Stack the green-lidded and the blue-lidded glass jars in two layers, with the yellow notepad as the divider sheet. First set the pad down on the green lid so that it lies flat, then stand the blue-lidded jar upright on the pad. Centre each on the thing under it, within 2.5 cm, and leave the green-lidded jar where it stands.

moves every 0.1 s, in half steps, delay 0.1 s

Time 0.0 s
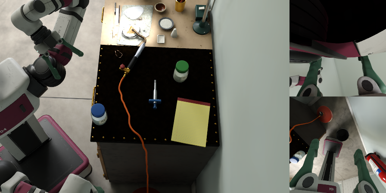C563 R464777298500600500428500431100e408741311 L443757411562567458562492578100e445743477

hold
R500496500 L500496500
R500486500e500486500 L500486500e500486500
R500474500e501478496 L500474500e502472500
R500462500e500462500 L498462500e500462500
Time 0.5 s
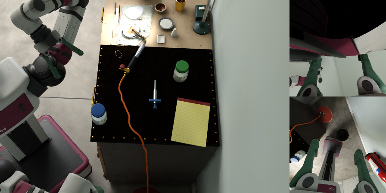C563 R464775298500600500428500431100e408739311 L444754411562567458562492578100e445742477

R500452500e497446506 L498452500e494458501
R500444500e496436509 L498444500e489454504
R500450500e497448504 L500452500e496456501
R500454500e500456500 L500456500e500458500
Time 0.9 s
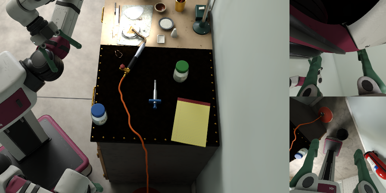C563 R463764298501600500428500431100e407728312 L443743411562567458562492578100e443732477

R502456498e500456500 L500456500e498458500
R502458498e500458500 L500458500e500458500
R500456498e500458500 L500458500e502458500
R500456500e500458500 L500456500e500458500
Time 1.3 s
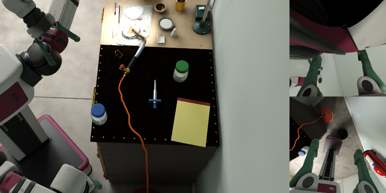C563 R464754298500600500428500431100e407718312 L443734411562567458562492578100e443722477

R500456500e500456500 L500454500e500456500
R500456500e500456502 L500456500e498458500
R502456500e500458500 L500458500e500458500
R502464500e503468496 L500464500e506458499
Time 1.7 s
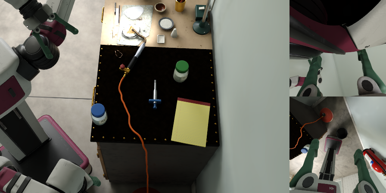C563 R463744298500600500428500431100e407708312 L443723411562567458562492578100e443712477

R500476498e504484491 L500476500e511466496
R500490498e503496494 L500490498e506484499
hold
hold
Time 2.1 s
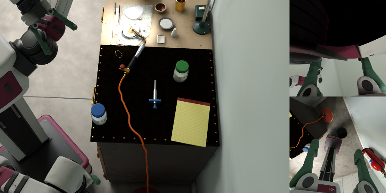C563 R464740298500600500428500431100e408703311 L443719411562566458562492578100e445705477

hold
hold
hold
hold
L498500498502504502500
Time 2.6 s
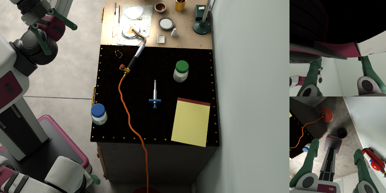C563 R464740298500600500428500431100e408703311 L443719411562567458562492578100e445705477

L495500495506508503500
L491500492509510506500
L488500490511514508500
L486502487511520508500
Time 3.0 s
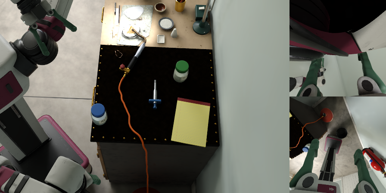C563 R464740298500600500428500431100e408703311 L442719410556571458567490573100e445704476

L484502485512524510500
L483500481514526515500
L480500478515530517500
L476498477515536519500
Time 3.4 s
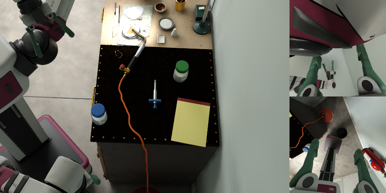C563 R464740298500600500428500431100e408704311 L438720406541580456581490558100e448701474

L474494477513538521500
L474492473510540522500
L475488471508542526500
L475482469505544529500
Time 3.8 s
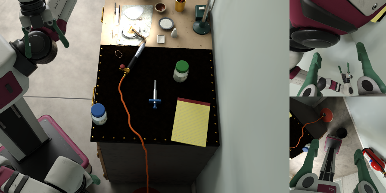C563 R464739298500600500428500431100e408704311 L433718400513589456595501530100e453698470

L478478466498546532500
L482474462494542535500
L493470458489536539500
L506470452485524540500
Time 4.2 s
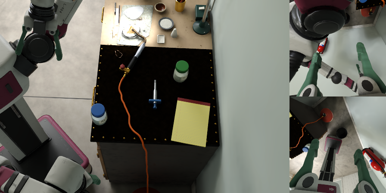C563 R464740298500600500428500431100e408704311 L429713393475587457596526497100e460697465

L520476445484510544500
L535484439488494547500
L550492436491482549500
L562502436493474552500
